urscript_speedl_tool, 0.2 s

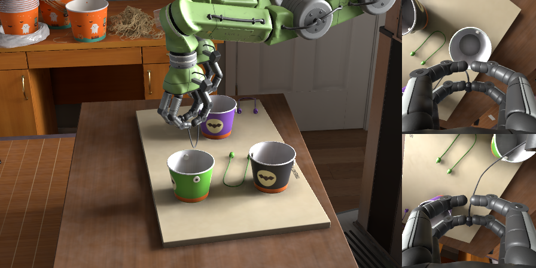R -16 724 1505, 3 100 -4, -81 0 -58, 3, tips 18 -9 131, 18 10 130, -18 11 131, -18 -11 131. L -43 729 1356, 2 100 -4, -80 -1 -60, 3, tips 19 9 130, 18 -9 131, -18 -11 131, -18 11 131. Base. Camera 924, -1 49 87, 100 1 0

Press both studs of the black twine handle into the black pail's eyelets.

speedl(in_tool([-0.002, -0.002, -0.001, 0.00, 0.00, 0.00]), a=5) # right
rq_move(249) # right
set_thumb([0.000, 0.000, 0.000]) # right
set_index([0.000, 0.000, 0.000]) # right
set_middle([0.000, 0.000, 0.000]) # right
set_ring([0.000, 0.000, 0.000]) # right
speedl(in_tool([-0.002, 0.000, 0.000, 0.00, 0.00, 0.00]), a=5) # left
rq_move(249) # left
set_thumb([0.000, 0.000, 0.000]) # left
set_index([0.000, 0.000, 0.000]) # left
set_middle([0.000, 0.000, 0.000]) # left
set_ring([0.000, 0.000, 0.000]) # left
set_base([-0.010, -0.109, 0.43])
